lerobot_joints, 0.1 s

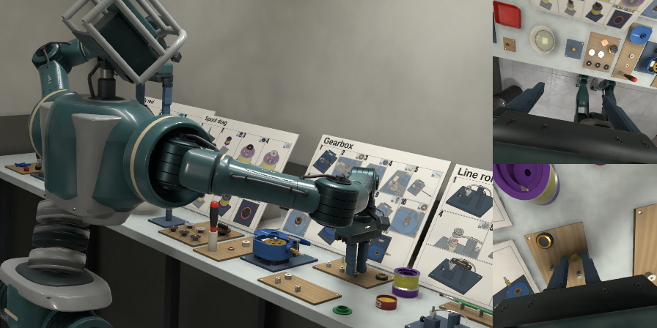R joints 75 51 -81 86 -99 87 -57, 512 -305 826, 1 0 -100, -100 -2 -1, 26. L joints 144 62 -106 113 -54 109 -126, 330 276 1131, 0 0 -100, 0 -100 0, 110. Torso joints 329. Base. Camera -811 -1435 1416, 64 74 -20, 76 -64 5
{"right_j1.pos": 75.2, "right_j2.pos": 51.3, "right_j3.pos": -80.9, "right_j4.pos": 86.2, "right_j5.pos": -99.2, "right_j6.pos": 86.6, "right_j7.pos": -56.7, "right_grip.pos": 23, "left_j1.pos": 143.6, "left_j2.pos": 61.7, "left_j3.pos": -106.5, "left_j4.pos": 113.3, "left_j5.pos": -54.4, "left_j6.pos": 108.6, "left_j7.pos": -126.1, "left_grip.pos": 100, "t1.pos": 329.3, "forward.pos": 0.0, "left.pos": 0.0, "turn_left.pos": 0.0}

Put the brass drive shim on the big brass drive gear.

{"right_j1.pos": 75.2, "right_j2.pos": 51.3, "right_j3.pos": -80.9, "right_j4.pos": 86.2, "right_j5.pos": -99.2, "right_j6.pos": 86.6, "right_j7.pos": -56.7, "right_grip.pos": 11, "left_j1.pos": 143.6, "left_j2.pos": 61.7, "left_j3.pos": -106.5, "left_j4.pos": 113.3, "left_j5.pos": -54.4, "left_j6.pos": 108.6, "left_j7.pos": -126.1, "left_grip.pos": 100, "t1.pos": 329.3, "forward.pos": 0.0, "left.pos": 0.0, "turn_left.pos": 0.0}
